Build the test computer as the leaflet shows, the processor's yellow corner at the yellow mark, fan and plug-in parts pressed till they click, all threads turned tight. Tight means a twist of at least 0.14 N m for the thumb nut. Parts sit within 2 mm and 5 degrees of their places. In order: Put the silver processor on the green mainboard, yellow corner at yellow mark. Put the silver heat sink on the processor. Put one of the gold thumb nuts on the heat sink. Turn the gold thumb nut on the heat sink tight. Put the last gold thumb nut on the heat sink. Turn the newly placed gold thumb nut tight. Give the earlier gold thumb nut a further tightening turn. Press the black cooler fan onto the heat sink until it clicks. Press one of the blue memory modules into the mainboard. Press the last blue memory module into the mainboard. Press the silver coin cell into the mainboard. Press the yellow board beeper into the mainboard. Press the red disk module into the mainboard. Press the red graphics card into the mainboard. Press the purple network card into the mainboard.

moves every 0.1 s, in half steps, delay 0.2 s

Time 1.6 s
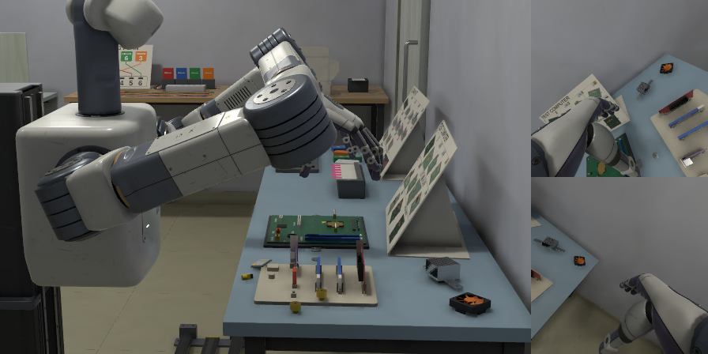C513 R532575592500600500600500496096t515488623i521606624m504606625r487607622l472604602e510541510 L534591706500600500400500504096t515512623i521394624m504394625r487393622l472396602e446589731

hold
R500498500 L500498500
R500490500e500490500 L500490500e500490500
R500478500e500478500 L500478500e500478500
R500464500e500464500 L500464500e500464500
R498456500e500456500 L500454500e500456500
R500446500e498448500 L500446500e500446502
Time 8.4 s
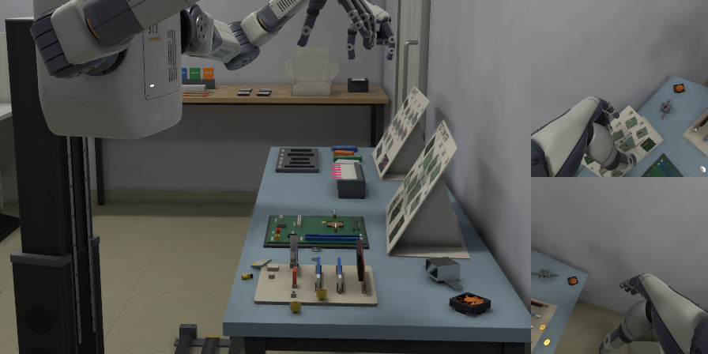C513 R531522614500600500596500472096t515488623i521606624m504606625r487607622l472604602e490488540 L560537724500600500404500528044t515495623i515415621m506457574r490460566l479461560e481535770

Lt499500497i500501496m500499500r500499500l500499500
Lt499499499i500502498
L502506500500498500500t500491496i502512492m500500498r500499499l500500499
L504522501501492504500t500500496i500499497m500501500r500500501l500501500
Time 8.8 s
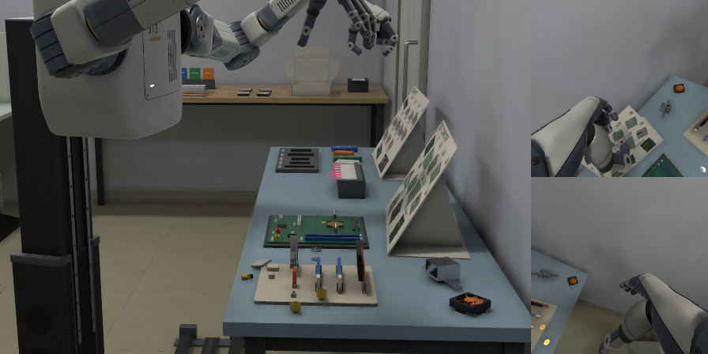C513 R531522614500600500596500472096t515488623i521606624m504606625r487607622l472604602e490488540 L560537724500600500404500528030t516484613i515422612m506456574r490460566l479461559e481535770

L509546505501484508500t500496499i501504497m500500499r500500499l500500499
L511572509501474510500t500506498i499493500m500500501r500501501l500500501
L512596511502466512500
L508618511504458514500m500500501
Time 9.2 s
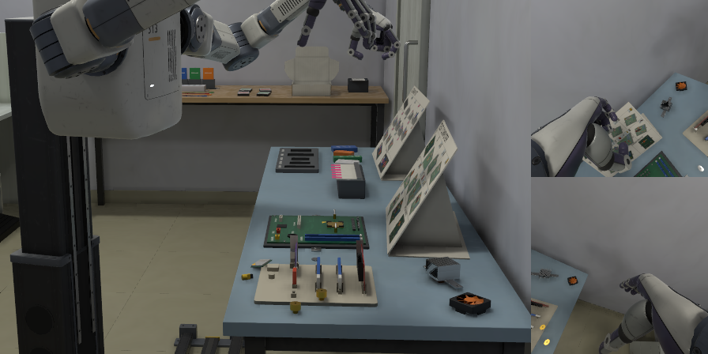C513 R531522614500600500596500472096t515488623i521606624m504606625r487607622l472604602e490488540 L561543725497600500402497521025t515481609i517426607m506457573r490459565l479461559e481536770

L502638514508452513500
L492656515510448511500
L480668513511446507500e475544493
L463674511510446503500e467544494
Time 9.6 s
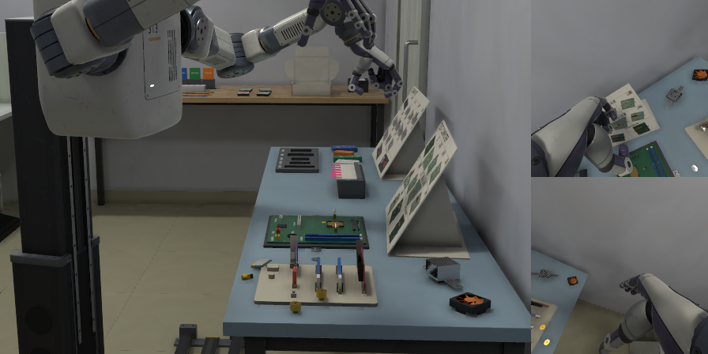C513 R531522614500600500596500472096t515488623i521606624m504606625r487607622l472604602e490488540 L562566727488599501401488492031t516485607i516422608m506457574r490460566l479461560e479541769

L446676507512448498500e461544493
L432672501511452492500e455546492
L416662491509458489500e451542493
L405648483504464483500e446538491
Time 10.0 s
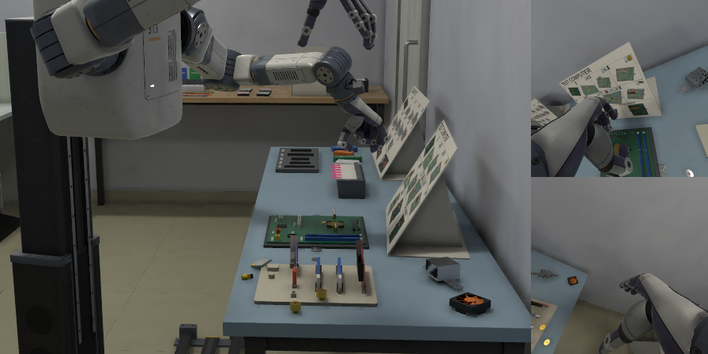C513 R532522614500600500596500472096t515488623i521606624m504606625r487607622l472604602e490488540 L554600729485599503410488458031t516485607i516421608m506457574r490460566l479461560e473550768

L393634472500468482500e442534492
L386614463495474478500e440528492
L383596455491478477500e440524492
L382578449485480478500e440518492
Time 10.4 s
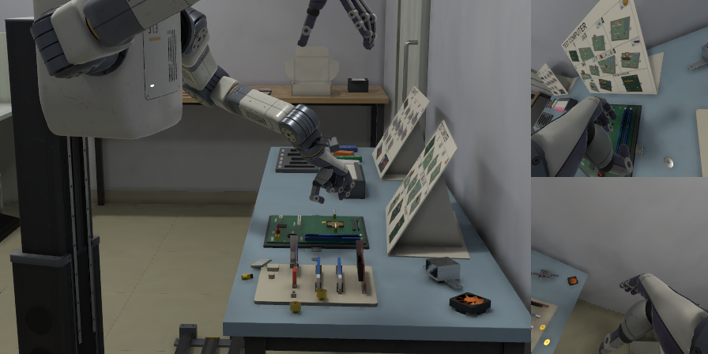C513 R532522614500600500596500472096t515488623i521606624m504606625r487607622l472604602e490488540 L536628725495600503422498437031t516485607i516421608m506457574r490460566l479461560e463558766

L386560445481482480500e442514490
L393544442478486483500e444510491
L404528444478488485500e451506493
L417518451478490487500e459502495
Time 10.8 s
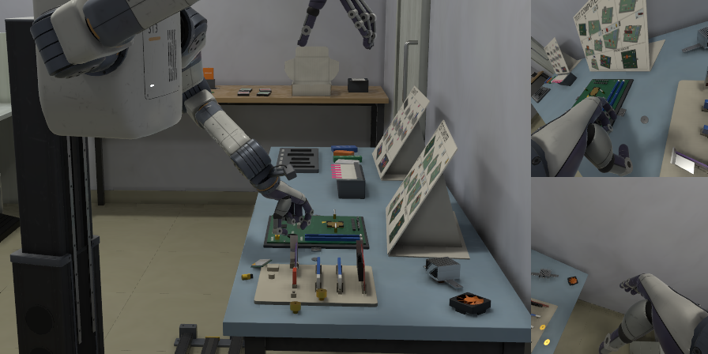C513 R531522614500600500596500472096t515488623i521606624m504606625r487607622l472604602e490488540 L514642715509599493431502428031t516485607i516421608m506457574r490460566l479461560e451562764

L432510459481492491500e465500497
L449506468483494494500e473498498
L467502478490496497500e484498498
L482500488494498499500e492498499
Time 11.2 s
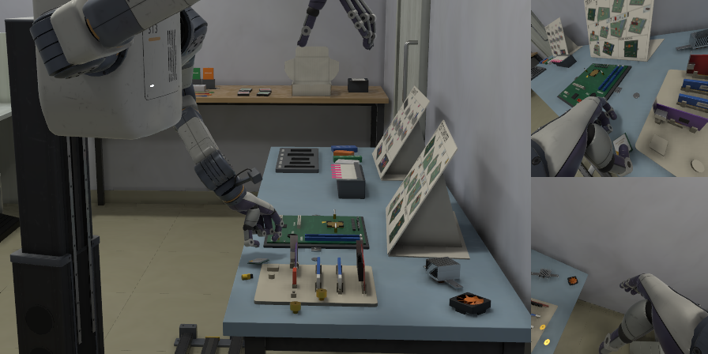C513 R531522614500600500596500472096t515488623i521606624m504606625r487607622l472604602e490488540 L499645705518596481435497424031t516485607i516421608m506457574r490460566l479461560e442563763

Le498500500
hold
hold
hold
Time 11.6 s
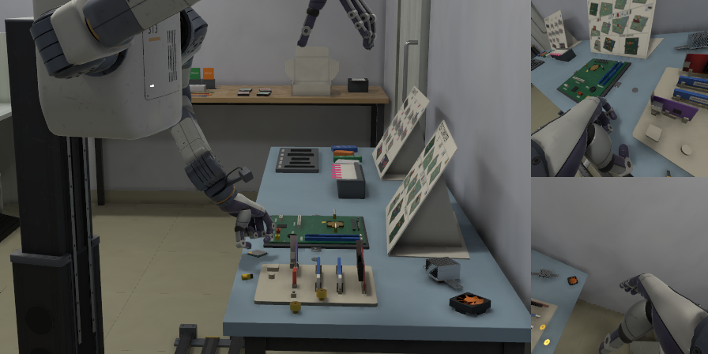C513 R531522614500600500596500472096t515488623i521606624m504606625r487607622l472604602e490488540 L496645703519595477436494423031t516485607i516421608m506457574r490460566l479461560e440562763

L501502504
L501504520507500505500e517490508
L498510547516500514500e541478519
L500510577525500523500e566462527
L502506593530500526500e572454529
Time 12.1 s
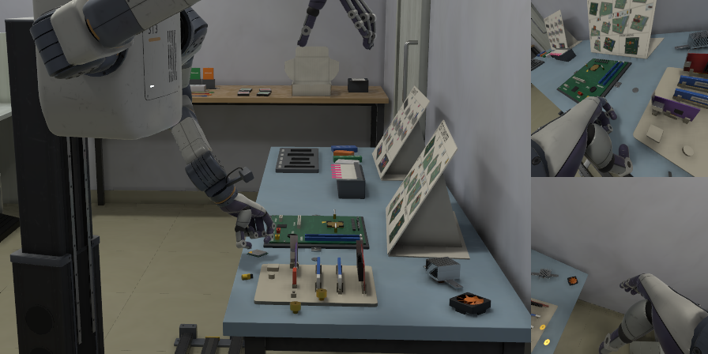C513 R531522614500600500596500472096t515488623i521606624m504606625r487607622l472604602e490488540 L496646704519596478436495423031t516485607i516421608m506457574r490460566l479461560e441562763

L506498588529500524500e566454523
L502496560521498517500e544468514
L500496528511498509500e523486505
hold
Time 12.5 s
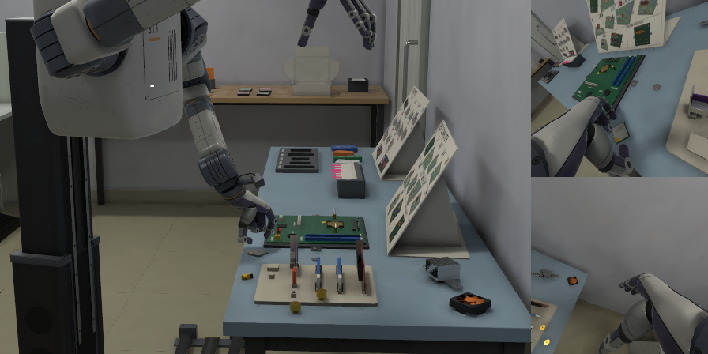C513 R532522614500600500596500472096t515488623i521606624m504606625r487607622l472604602e490488540 L495647721504600495437499423031t516485607i516421608m506457574r490460566l479461560e453554768

hold
L502500500
hold
hold
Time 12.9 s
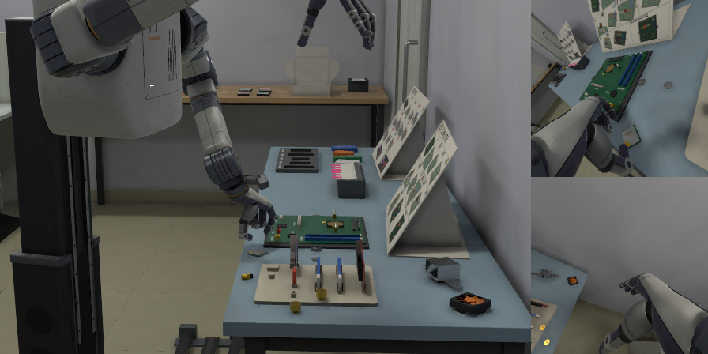C513 R531522614500600500596500472096t515488623i521606624m504606625r487607622l472604602e490487540 L495646724500600500437500422031t516485607i516421608m506457574r490460566l479461560e456552769

L500518498500502500500
L498534498500504500500
L496544497
L498542498500504500500
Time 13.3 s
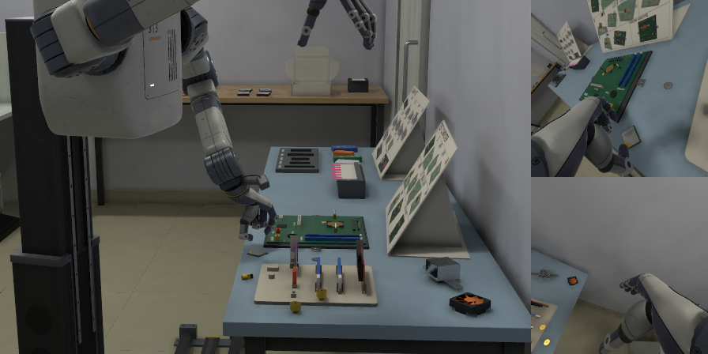C513 R532522614500600500596500472096t515488623i521606624m504606625r487607622l472604602e490487540 L495647724500600500437500422031t516485607i516421608m506457574r490460566l479461560e456553769

L500536498
L500526500
L498514500
hold
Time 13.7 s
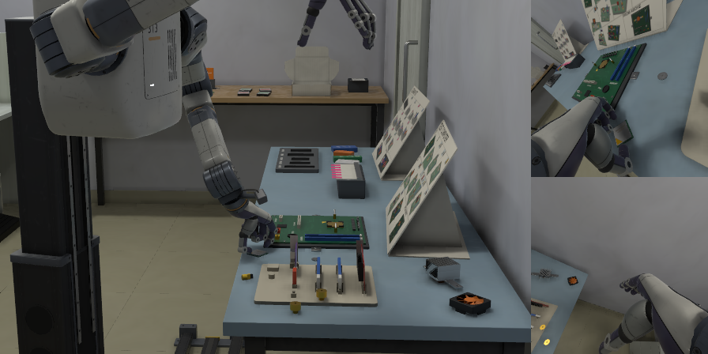C513 R531522614500600500596500472096t515488623i521606624m504606625r487607622l472604602e490487540 L495655724500600500435500424031t516485607i516421608m506457574r490460566l479461560e453558766

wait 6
Lt501497499i501505500
L500502500t501496499
Li501505500
L500500500t500495500i500505500
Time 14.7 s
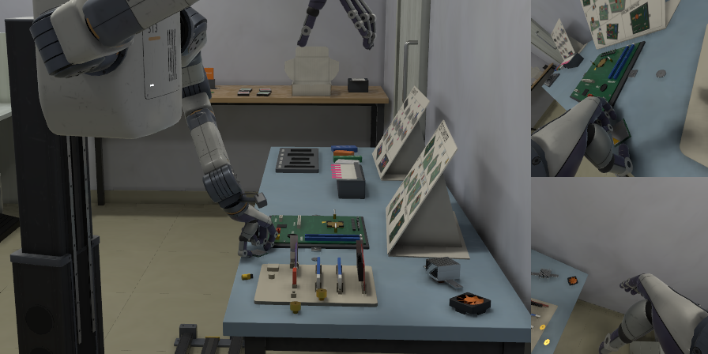C513 R531522614500600500596500472096t515488623i521606624m504606625r487607622l472604602e490487540 L495657724500600500435500424030t516484607i516422608m506457574r490460566l479461560e452559766

Lt500496500i500505500
Li500505500
Li501505500
Lt500503500i500501500
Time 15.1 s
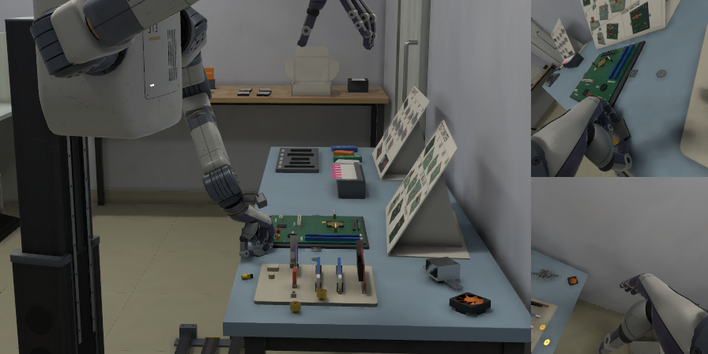C513 R531522614500600500596500472096t515488623i521606624m504606625r487607622l472604602e490487540 L495657724500600500435500424021t516479606i517429607m506457574r490460566l479461560e452559766

Lt500499499i500503499m500500499r500499499l500500499
L500502500t500496499i500504498m500500497r500500497l501500497
Lt501493499i501507498
L500504500m500500497r500500497
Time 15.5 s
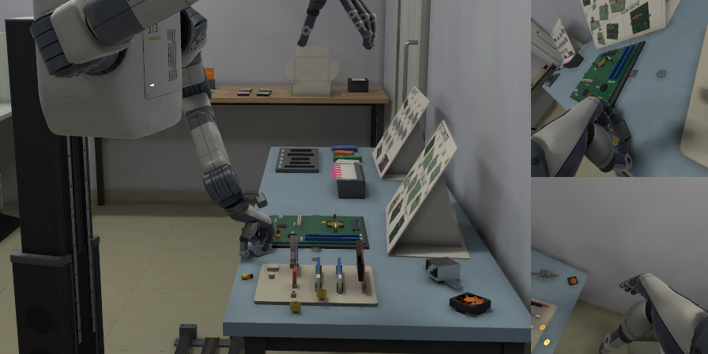C513 R531522614500600500596500472096t515488623i521606624m504606625r487607622l472604602e490487540 L495657724500600500435500424021t516480606i517431608m506457574r490460566l479461560e452559766

Lm500500497r500500497l501500497
L500504500t500493498m500500497
Lm500500497r500500497
Lm500500497r500500497l500500498
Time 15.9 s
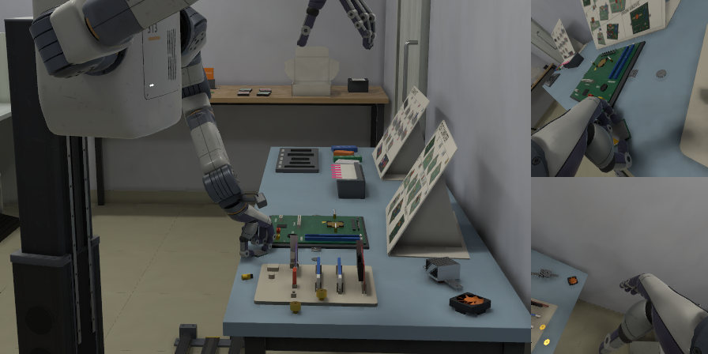C513 R531522614500600500596500472096t515488623i521606624m504606625r487607622l472604602e490487540 L495657724500600500435500424019t517478607i517432607m506456570r491460562l479461556e452559766

hold
Lm500500497r499499497l500499498
Le486506498
Le457514492
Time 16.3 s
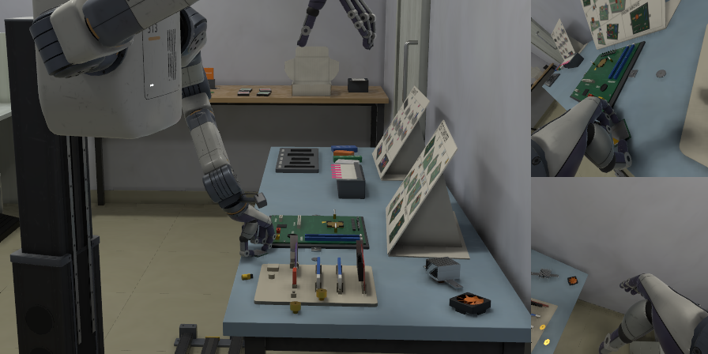C513 R531522614500600500596500472096t515488623i521606624m504606625r487607622l472604602e490487540 L495657724500600500435500424019t516478607i517432607m506456567r491460559l479461553e452559766

Lm500499498r500499499l500499499e431520483
Le418524475
Le413528467
Lr500498499l500499499e412530459
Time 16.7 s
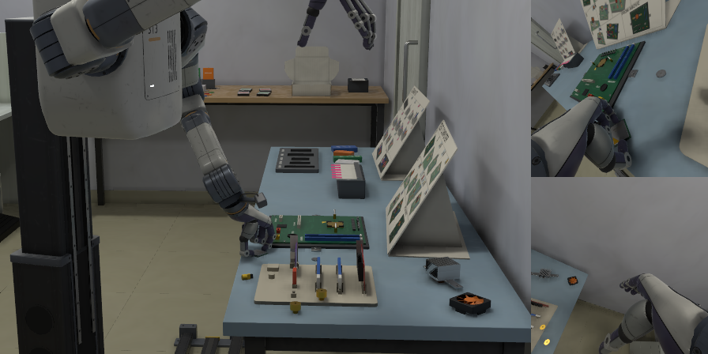C513 R531522614500600500596500472096t515488623i521606624m504606625r487607622l472604602e490488540 L495657724500600500435500424019t516478607i517432607m506456564r490459557l479460552e446561764

Le411530451
Le414532443
Le417532436
Le420532430
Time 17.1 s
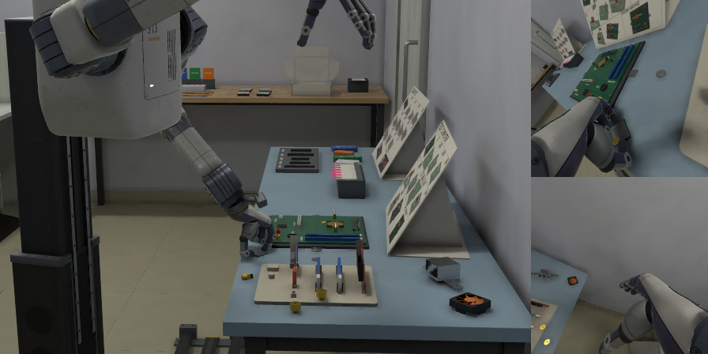C513 R531522614500600500596500472096t515488623i521606624m504606625r487607622l472604602e490487540 L495657724500600500435500424019t516478607i517432607m506455563r490458556l478458551e430566757

Le425532421
Le430532417
Le438530412
Le445530406
